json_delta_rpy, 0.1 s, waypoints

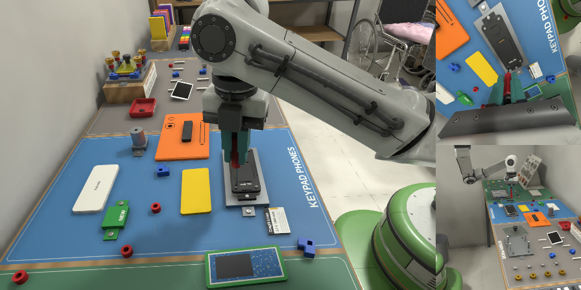R 635 116 912, 0 0 -100, -95 31 0, 15. Base. Camera 660 476 1208, 1 -79 -61, -100 1 -4

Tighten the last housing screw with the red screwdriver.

{"arm": {"position": {"x": -0.4, "y": 0.9, "z": -0.3}, "rotation": {"roll": 0.0, "pitch": 0.0, "yaw": 29.0}, "grip": 0.00}, "base": {"forward": 0.0, "left": 0.1, "turn_left": 0.0}}
